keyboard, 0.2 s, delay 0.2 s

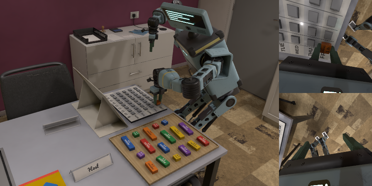R 129 715 2004, 1 100 -1, 16 1 99, 110. L 157 904 1475, 0 100 0, 82 -1 57, 30. Base. Camera 945, 2 50 87, 100 -4 0

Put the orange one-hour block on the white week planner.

L> f3 x10
